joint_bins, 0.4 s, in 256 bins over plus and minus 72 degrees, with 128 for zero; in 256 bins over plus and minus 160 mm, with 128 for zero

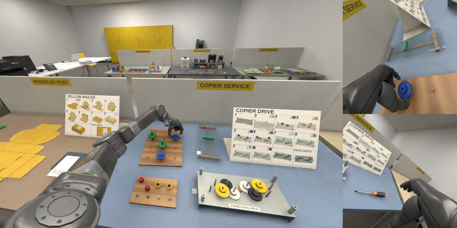R joints -31 63 45 131 57 -52 22, 406 -412 222, 42 2 -91, 91 5 42, 96, tips 15 -12 123, 21 106 124, 4 106 125, -13 107 122, -28 104 102. L joints 55 49 -40 57 82 -62 -38, 591 433 58, 0 0 -100, -87 50 0, 38, tips 15 -10 124, 15 -83 125, 6 -44 74, -10 -40 66, -22 -39 59. Torso joints 294. Base. Head 38 30. Camera 82 56 608, 66 53 -53, 62 -79 -2

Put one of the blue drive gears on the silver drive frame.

128 128 128 128 128 128 128 255 128 128 128 128 128 128 128 128 128 128 128 128 128 128 128 126 127 128 127 128 130 126 101 128 128 128 128 128 128 128 128 128 128 128 128 128 128 128 128 128 128 128 128 128
